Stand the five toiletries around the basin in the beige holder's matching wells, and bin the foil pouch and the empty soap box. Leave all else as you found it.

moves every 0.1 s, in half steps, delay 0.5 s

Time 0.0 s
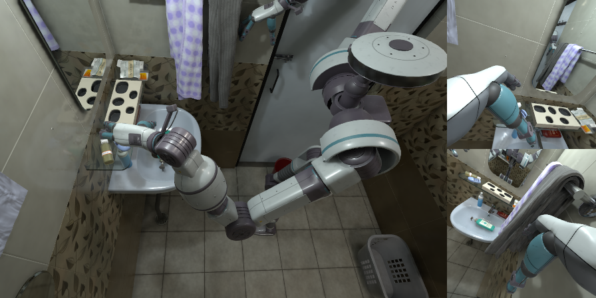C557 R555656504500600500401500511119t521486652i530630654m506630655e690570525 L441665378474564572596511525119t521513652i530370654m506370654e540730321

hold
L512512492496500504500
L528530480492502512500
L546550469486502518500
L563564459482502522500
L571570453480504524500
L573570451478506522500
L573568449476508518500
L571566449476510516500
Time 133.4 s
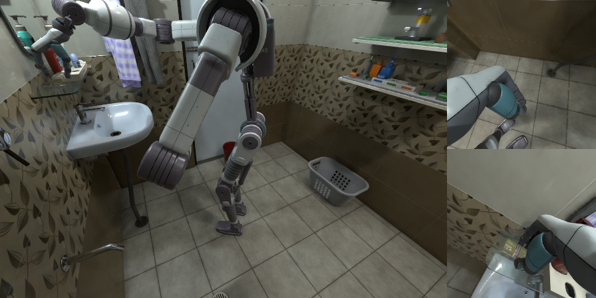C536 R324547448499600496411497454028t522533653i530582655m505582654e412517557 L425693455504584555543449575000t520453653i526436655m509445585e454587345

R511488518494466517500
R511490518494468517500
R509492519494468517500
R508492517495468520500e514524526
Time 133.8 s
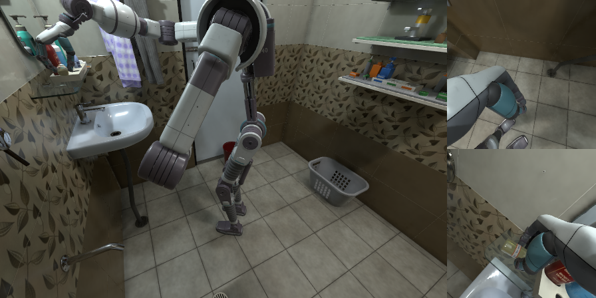C536 R326543452490599490427486433028t522533653i530582655m505582654e415522567 L425693455504584555543449575000t520453653i526436655m509445585e454587345

R509492515495470522500e515526524
R509492513494472524500e517532521
R508492512493472525500e516538518
R506494511492474527500e515540516
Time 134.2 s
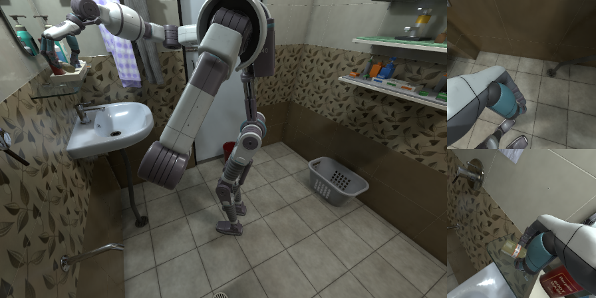C536 R328540456481597483449475418028t522533653i530582655m505582654e418528573 L425693455504584555543449575000t520453653i526436655m509445585e454586345

R505498509493476530500
R504494506492480532500
R504498506490482531500
R502500505491484533500
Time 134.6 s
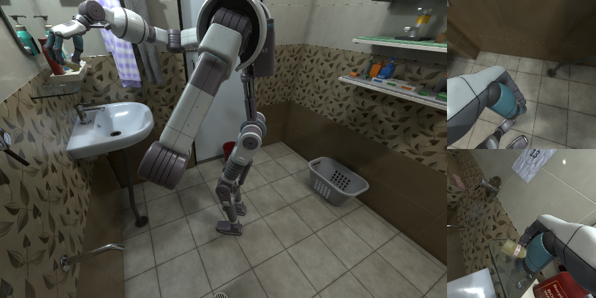C536 R329538459469591473474465410028t522533653i530582655m505582654e422534578 L425693455504584555543449575000t520453653i526436655m509445585e454587345

R500500504492488536500
R499498508492490536500
R496502514494492537500
R493502521499494537500
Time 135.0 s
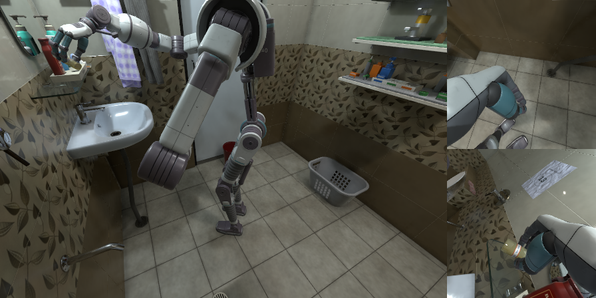C536 R329537460455580462499456410028t522533653i530582655m505582654e426544580 L425693455504584555543449575000t520453653i526436655m509445585e454587345

R490500526502496538500
R487500534504498539500e522528510
R485502537507500538500t503523494
R484500541508504536500
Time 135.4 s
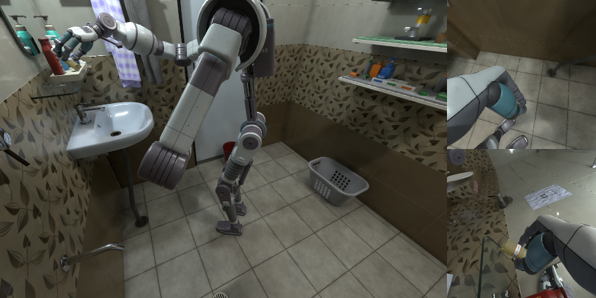C536 R329536461439564453519454413028t522533653i530582655m505582654e430556581 L425693455504584555543449575000t520453653i526436655m509445585e454587345

R483504543510508535500
R480502548512510536500
R479500552512510536500
R478502554513512534500 Li500501499
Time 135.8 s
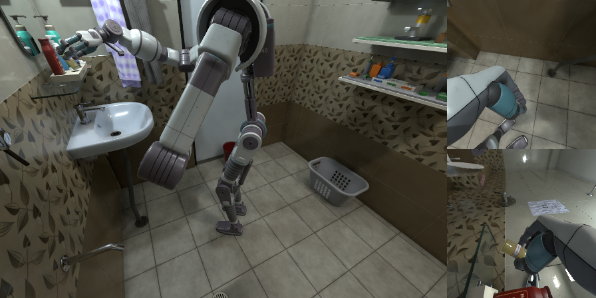C536 R326535467425544452534463413028t522533653i530582655m505582654e435563583 L425693455504584555543449575000t520453653i526436655m509445585e454587345

R475504555514514533500
R469510554512514527500e519510517
R463522547510512522500
R464530532507508514500
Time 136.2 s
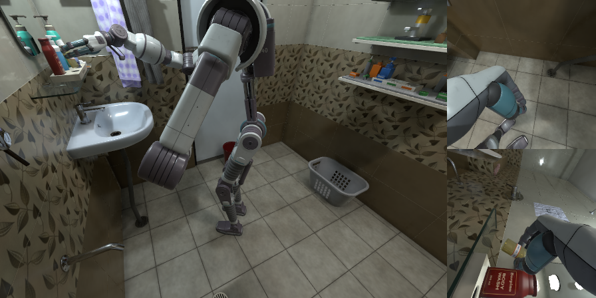C536 R321535478412525459537480409028t523533653i530582655m506581654e440568586 L425693455504584555543449575000t520453653i526436655m509445585e454587345

R468530518504504506500
R480516506501502503500 Li500498500
hold
Rt501523493i499485495 Lt501497499
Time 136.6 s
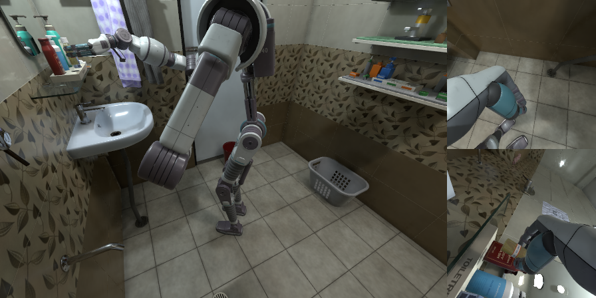C536 R314536490405508469531496405028t523533653i530582655m506581654e444571589 L425693455504584555543449575000t520454653i526439654m509445585e454587345

hold
Rt501521494i499486496m501492497
R499504497504500502500t501519495i500488497m501493497
R500506496505500502500t501517496i500490497 Li500497501
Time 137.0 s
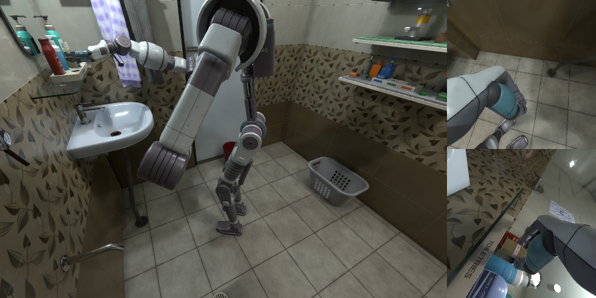C536 R308540493404504471529500404028t523533653i530582655m506581654e444573587 L425693455504584555543449575000t520454653i526439654m509445585e454587345

R501506494505500502500t500515497m500494498
R500508496505500502500t500514497i499491498 Lt501497499
R499510497m500495498
R500510500t500514496i500492498 Li500499500
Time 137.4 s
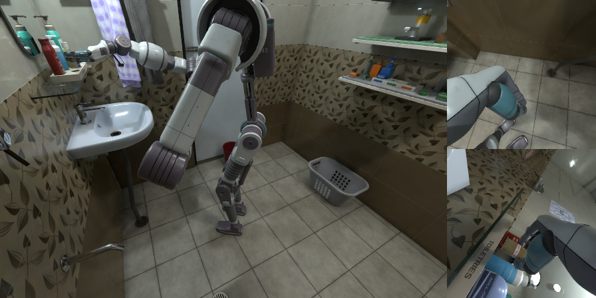C536 R309540493404504472528500404028t522533653i529582654m506581654e444573587 L425693455504584555543449575000t520454653i526439654m509445585e454587345

R500510500t500513497i500492498
R500510500
R500512500i500493498m501496499
R500512500
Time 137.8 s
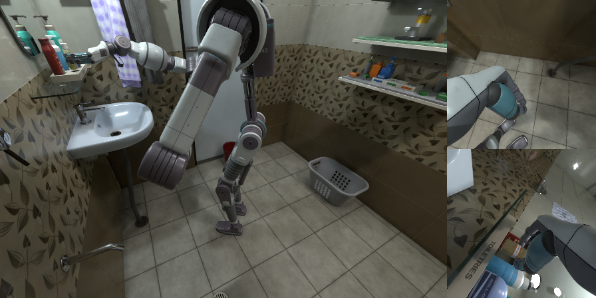C536 R309542492404503472528505404029t522532654i529582654m506581654e444573587 L425693455504584555543449575000t520453652i526437655m509445585e454587345

R500510500
R500510500
R500510500
R500510500
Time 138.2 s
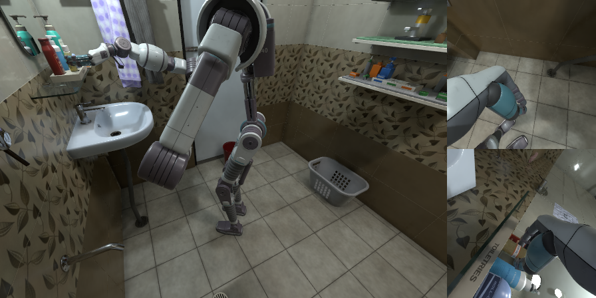C536 R309544492404503472528505404029t522532653i529582654m506581654e445574586 L425693455504584555543449575000t520454653i526438654m509445585e454587345

R500510500
R500512500
R500512500
R500510500
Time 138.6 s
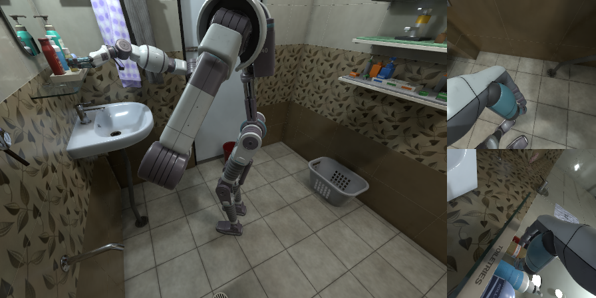C536 R309547492404503472528505404029t522532653i529582654m507582654e445576586 L425693455504584555543449575000t520454653i526438654m509445585e454587345

hold
Lt501498499
Li500497500
hold
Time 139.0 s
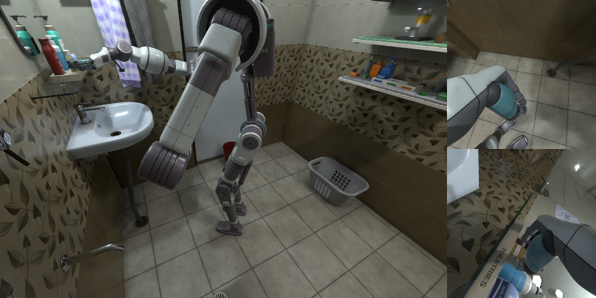C536 R309549492404503472528505404029t522532653i529582654m507582654e446577585 L425693455504584555543449575000t520454653i526438654m509445585e454587345

R498500499
hold
hold
R500502500t502512497
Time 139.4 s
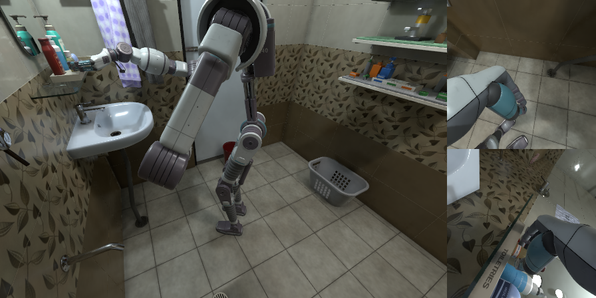C536 R309550492404503472528505404029t521532653i529582654m507582654e446577585 L425693455504584555543449575000t520454652i527438654m509445585e454587345

R500500500
hold
hold
hold
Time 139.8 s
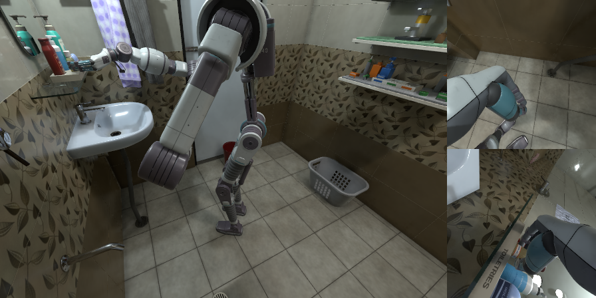C536 R309550492404503472528505404029t521532653i529582654m507582654e446577585 L425693455504584555543449575000t520455652i527439654m509445585e454587345

Rt502512498i500494499
Rt501506499i500497499m500498499
Rt499500500i500500499m500501500
Rt500499500i500501500
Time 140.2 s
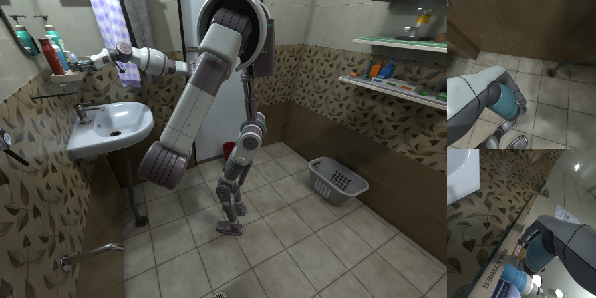C536 R309550492404503472528505404029t521532653i529582654m507582654e446577585 L425693455504584555543449575000t520455652i527439654m509445585e454587345

Rm500501500
Rt500499500i500501500m500501500
Rt500499500i500501500m500502500
Rt500495500i500505500m500506500
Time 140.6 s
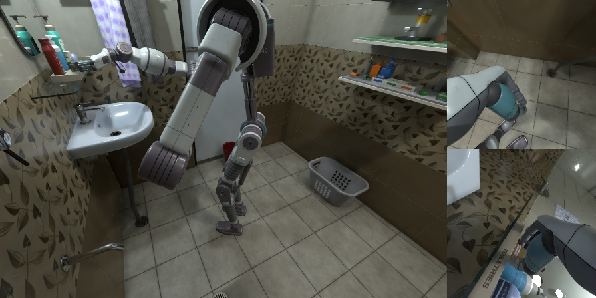C536 R309550492404503472528505404030t521531653i529582654m507582654e446577585 L425693455504584555543449575000t520455652i527439654m509445585e454587345

Rt500492500i500509500m500509500
Rt500491500i500510500m499510500
Rt500495500i501507500
hold
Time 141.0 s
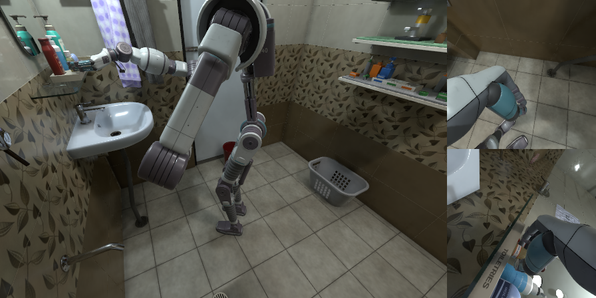C536 R309550492404503472528505404034t521529653i529584654m507583654e446577585 L425693455504584555543449575000t520455652i527439654m509445585e454587345

hold
hold
hold
R500502500
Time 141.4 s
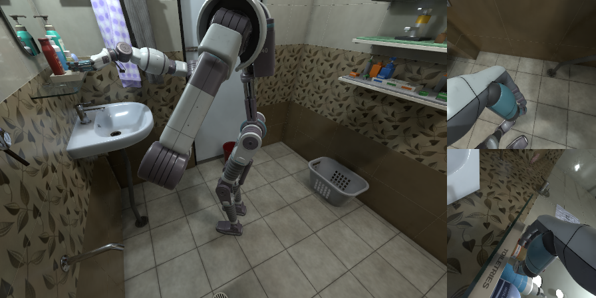C536 R309550492404503472528505404052t521521653i529594654m506594655e446577585 L425693455504584555543449575000t520455652i527439654m509445585e454587345

R502504501
R504504502
R505502502 Li500496501
R515498505 Lt500498499
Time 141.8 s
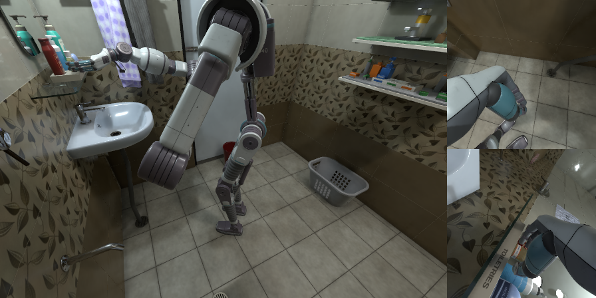C536 R309550492404503472528505404054t521521653i530596654m506595655e446577585 L425693455504584555543449575000t520455652i527439654m509445585e454587345

R533494509
R553490515
R566486519
R568488520
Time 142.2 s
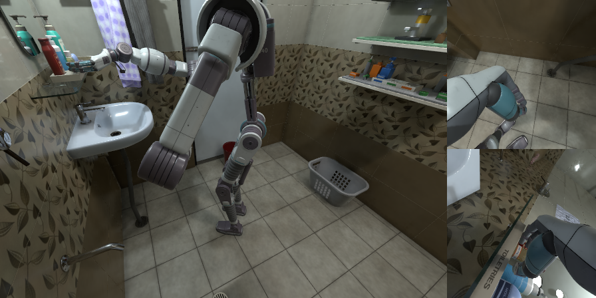C536 R309550492404503472528505404054t521521653i530596654m506595655e447578585 L425693455504584555543449575000t520455652i527439654m509445585e454587345

R557488515
R535492509
Lt501497499i500497500
R500502500
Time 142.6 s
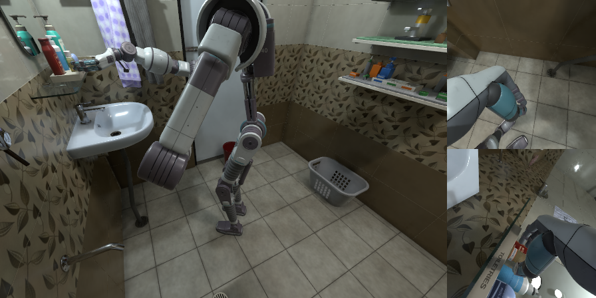C536 R318549495404503472528505404054t521521653i530596654m506595655e454578593 L425693455504584555543449575000t520455652i527438654m509445585e454587345

Lt501497500
hold
R500498500497500497500 Lt501500500i499493501m500500501
R500496500492502488500e495488506 Lt500510501i498482503m500501504
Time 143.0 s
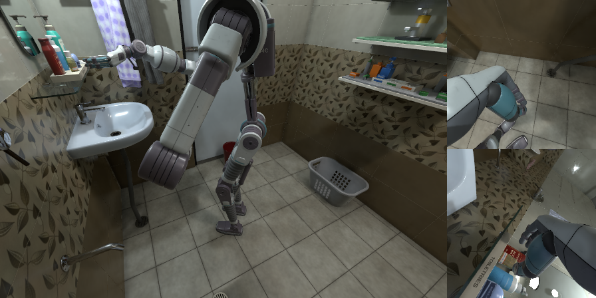C536 R328547498404503472528505404054t521521653i530596654m506595655e459579598 L425693455504584555543449575000t520455652i527438654m509445585e454587345

R501496498487506476500 Lt500520500i497470502m500500507
R501496498483508470500 Lt500520500i496470500m500500507
R503496499482508468500 L498484504500502500500i497482498
R504494502482508468500 L494460508502506501500i498494498
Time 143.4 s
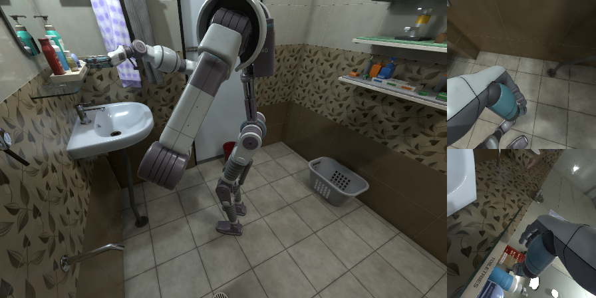C536 R328547498404503472528504404054t521521653i530596654m506595655e459579598 L425693455504584555543449575000t520455652i527439654m509445585e454587345

R505496502482508468500 L487436514501512503500t500501500i499500499
R506500501482510468500 L483418519501514503500t501499500e474468488
R508500501482512468500 L477408522503516503500i500501500e468464488
R511498505484512468500 L476404524503518503500e470464489
